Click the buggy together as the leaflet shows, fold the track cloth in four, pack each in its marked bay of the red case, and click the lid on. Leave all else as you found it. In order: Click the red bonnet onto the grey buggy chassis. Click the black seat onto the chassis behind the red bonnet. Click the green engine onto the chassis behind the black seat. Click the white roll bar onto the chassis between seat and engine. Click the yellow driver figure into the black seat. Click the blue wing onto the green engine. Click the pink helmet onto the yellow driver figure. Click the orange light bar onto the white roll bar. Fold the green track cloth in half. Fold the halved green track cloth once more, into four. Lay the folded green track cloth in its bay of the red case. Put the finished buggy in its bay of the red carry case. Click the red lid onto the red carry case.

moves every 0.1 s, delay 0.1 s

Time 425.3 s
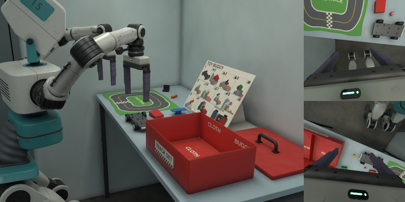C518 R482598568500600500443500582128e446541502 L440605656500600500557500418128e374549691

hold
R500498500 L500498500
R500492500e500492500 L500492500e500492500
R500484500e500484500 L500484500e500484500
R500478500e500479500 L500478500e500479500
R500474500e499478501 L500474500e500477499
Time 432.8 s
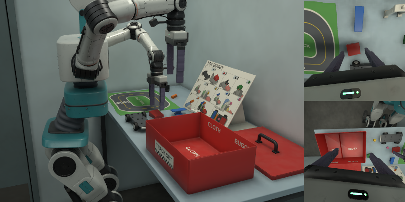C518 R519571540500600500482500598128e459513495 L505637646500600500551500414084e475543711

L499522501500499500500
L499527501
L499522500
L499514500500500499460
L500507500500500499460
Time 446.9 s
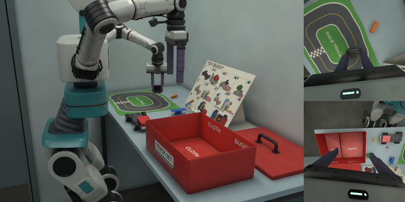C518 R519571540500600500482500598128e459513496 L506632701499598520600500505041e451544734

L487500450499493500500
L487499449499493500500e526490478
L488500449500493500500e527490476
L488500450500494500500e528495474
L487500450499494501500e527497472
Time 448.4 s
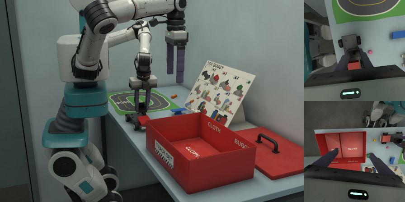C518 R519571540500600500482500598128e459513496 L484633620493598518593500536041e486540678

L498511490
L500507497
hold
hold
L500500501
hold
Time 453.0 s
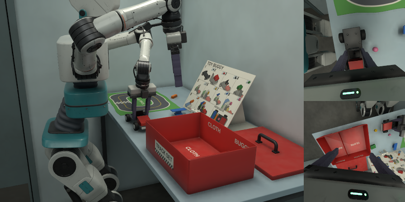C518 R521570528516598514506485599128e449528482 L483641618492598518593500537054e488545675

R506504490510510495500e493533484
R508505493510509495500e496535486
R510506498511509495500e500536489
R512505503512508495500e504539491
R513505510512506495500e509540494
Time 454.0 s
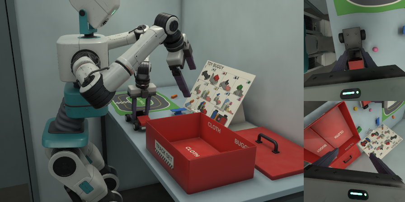C518 R535575539535580549525442577128e461568478 L483641618492598518593500537054e488545675

R511517547511504513500e535518518
R506520547508503516500e533511519
R503520546505502516500e530506519
R501520545503502516500e529502520
R499519544500503516500e529496521
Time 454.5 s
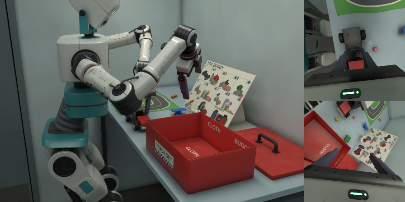C518 R539586565515580558547442567128e480574488 L483641618492598518593500537054e488545675

R498519541497503514500e528492522
R496518537495503513500e526491523
R495518533493503512500e523488522
R496518529491504510500e521484522
R496517525490505508500e519482522
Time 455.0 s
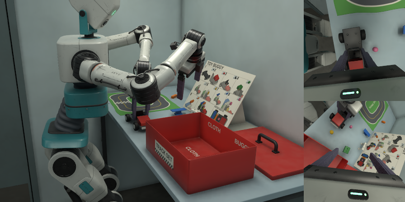C518 R537596585497587548563464569128e494568501 L483641618492598518593500537054e488545675

R497516520489505506500e517483522
R498516515488506505500e515481522 Le500500499
R499514511487507504500e512480520
R501512507488507502500e510480519
R502511504488507500500e508480518
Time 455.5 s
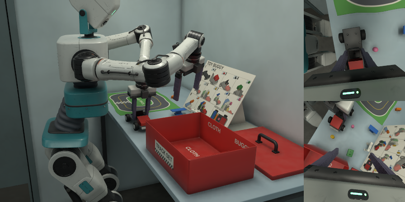C518 R537604593493596528574486566128e502557513 L483641618492598518593500537054e488545675

R503509501489507500500e506479517
R505507499490507499500e504482514
R505505497490506498500e503484513
R505504495491506498500e502484512
R505503495492505498500e501486510
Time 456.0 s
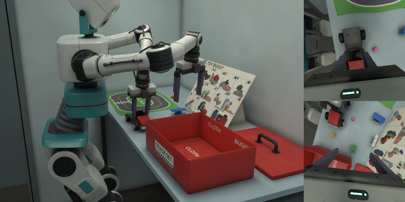C518 R539608592497600509582498557128e505547521 L483641618492598518593500537054e488545675

R505502496494504498500e501489509
R504501496495504498500e500491506
R503501497496503498500e500493505
R502501498498502499500
hold
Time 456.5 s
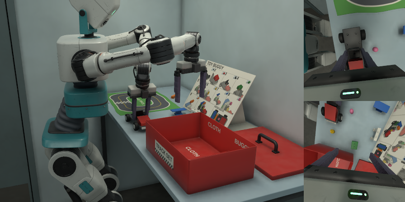C518 R541609591500600500585500552128e505543524 L483641618492598518593500537054e488545675

hold
hold
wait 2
R500506500499500500460 L500494500
R500515500499500500460 L500486500
R500528500500500500460 L500474500
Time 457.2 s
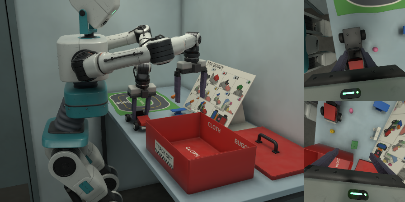C518 R541610590500600500585500552128e505544525 L483639618492598518593500537054e487543675

R500540499 L500463501500499499500
R500545500500500500460 L500455500499497499500
R500543500500500500472 L500452501499494499500
R500532500e502512501 L499452508499491499500
R500520500e501506501 L499457517498490499500
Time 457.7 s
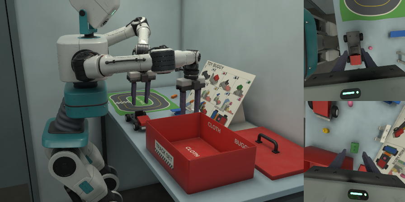C518 R541632590499600499586501552066e507554525 L483617619493598516590499543054e482531682

R500509501 L498471531498489498500
L498487543498488498500
L498496549497487498500
L499499550497486498500e469502553
L499500550498486497500
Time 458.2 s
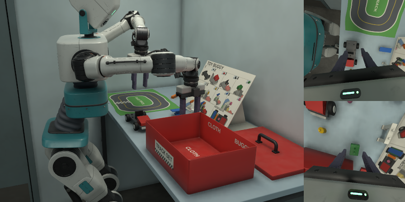C518 R541636590500600500586500552066e507555525 L483606639494599509578499563054e469528709

L498501550498486497500
L498501550498487498500
L499500550498487498500
L499500550498488498500
L498500550499489498500e454517530
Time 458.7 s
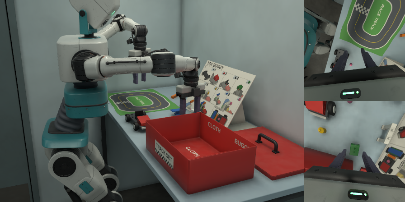C518 R541635590500600500586500552066e507555525 L483606667498600502559499581054e446537734

L499500547499491498500e458516522
L499500541499493499500
L499500530500495500500
L500500518
L501500508
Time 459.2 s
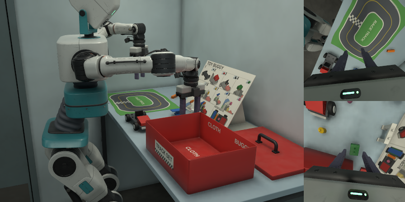C518 R541635590500600500586500552066e507555525 L482606688500600499547501588054e429545743

hold
hold
L500500500
R500501500
R500505500
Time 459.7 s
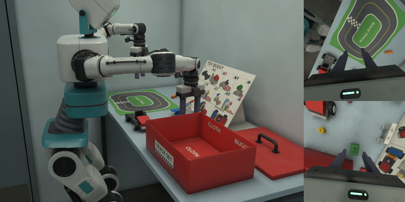C518 R541636590500600500586500552066e507555525 L482606689500600500547500588054e429545743

R500512500
R500521500500499499500
R500527500
R500523501
R500515501501500500460
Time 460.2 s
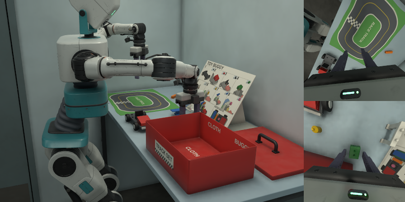C518 R541646590500600500585500553066e508560526 L482606689500600500547500588054e429545743

R500507500500500500460
R500503500500500500460
hold
R500500500500500500460
R500500500500500500490
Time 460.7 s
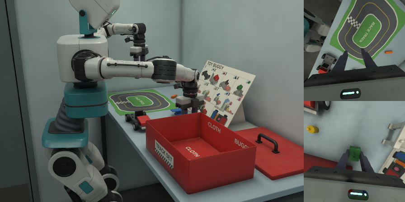C518 R541648591500600500585500553041e508561526 L482606689500600500547500588054e429545743

R500500500500500500490
R500500500500500500490
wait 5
R500493500
R500485500
R500473500500496500500
R499462500500491500500
R493456504500486500500
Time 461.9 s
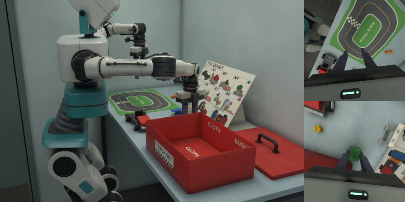C518 R541637591501600500581499558041e507556524 L482606689500600500547500588054e429545743

R485458509499482501500e498479502
R473472518499478501500e500483508
R463488526500476500500e502490512
R458497529500474500500
R457499530500473501500
